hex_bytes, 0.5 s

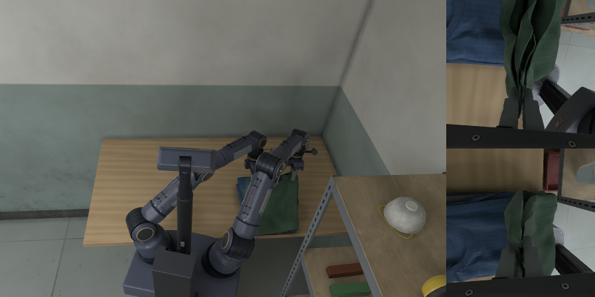R 443 1324 1189, 4 97 -23, 16 -23 -96, 8. L 246 1325 1157, 3 97 -23, 16 -23 -96, 5. Base. Camera 1603, 6 70 72, 100 -8 0

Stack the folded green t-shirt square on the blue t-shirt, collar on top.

80E73886E7E1802820EEB7FF72B85F7D180481FFFF800800800
